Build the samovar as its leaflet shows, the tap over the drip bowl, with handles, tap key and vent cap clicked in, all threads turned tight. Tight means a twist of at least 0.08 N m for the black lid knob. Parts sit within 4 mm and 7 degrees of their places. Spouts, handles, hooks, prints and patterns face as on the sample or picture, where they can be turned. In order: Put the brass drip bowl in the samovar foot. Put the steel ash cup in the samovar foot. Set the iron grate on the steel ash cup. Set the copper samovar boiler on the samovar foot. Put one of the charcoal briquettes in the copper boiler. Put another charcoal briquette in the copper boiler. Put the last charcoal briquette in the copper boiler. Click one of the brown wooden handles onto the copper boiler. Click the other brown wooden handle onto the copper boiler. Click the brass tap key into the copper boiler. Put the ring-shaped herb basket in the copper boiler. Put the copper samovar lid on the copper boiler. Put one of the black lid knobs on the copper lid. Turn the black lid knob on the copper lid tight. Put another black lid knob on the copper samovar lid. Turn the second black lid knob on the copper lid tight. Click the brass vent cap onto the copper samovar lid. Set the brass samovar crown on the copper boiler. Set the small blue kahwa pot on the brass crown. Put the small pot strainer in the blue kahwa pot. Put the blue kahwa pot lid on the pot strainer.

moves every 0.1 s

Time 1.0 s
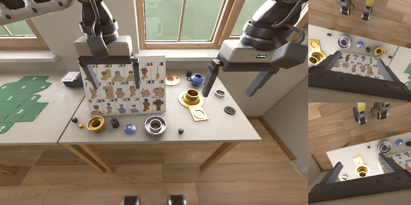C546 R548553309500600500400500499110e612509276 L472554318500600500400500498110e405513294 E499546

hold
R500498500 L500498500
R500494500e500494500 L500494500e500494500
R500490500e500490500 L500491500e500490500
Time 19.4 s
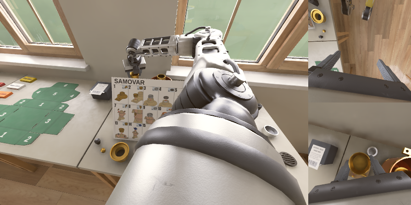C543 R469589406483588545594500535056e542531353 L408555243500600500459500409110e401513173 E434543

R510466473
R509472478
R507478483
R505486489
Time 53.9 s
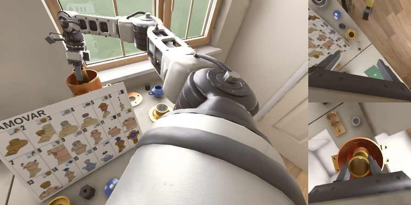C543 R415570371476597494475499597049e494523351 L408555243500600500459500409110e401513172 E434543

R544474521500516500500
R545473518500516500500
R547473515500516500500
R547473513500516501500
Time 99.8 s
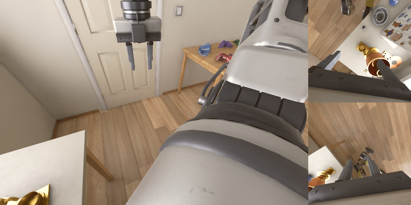C543 R495544336500600500600500506042e566488325 L415555266500600500437500422110e390513199 E449544

E645501
E660502
E667502
E668502
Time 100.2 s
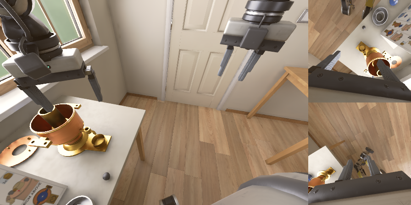C544 R561544316500600500583500444042e610488264 L454555310500600500403500477110e394513272 E487544

E661501
E648501
E629501
E604501
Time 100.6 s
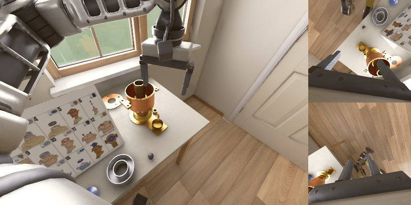C544 R601544260500600500530500405042e607488188 L512555321500600500409500542110e442513328 E525544

E575501
E544501
hold
hold
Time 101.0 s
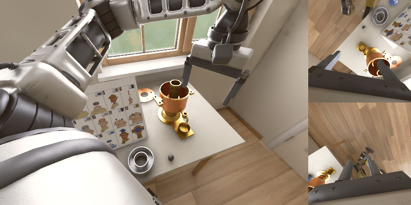C544 R605544233500600500505500400042e593488162 L535555314500600500423500564110e469513340 E540545

hold
hold
hold
hold
L498501505500499500500
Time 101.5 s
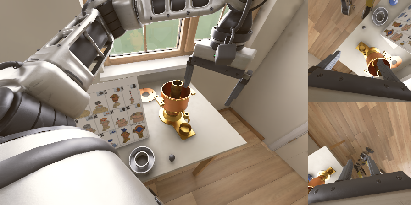C544 R605544232500600500504500400042e592488161 L536555314500600500424500564110e470513340 E540545

L495501511500497500500
L491503521500495500500
L487504530499493501495
L482506541499489501500
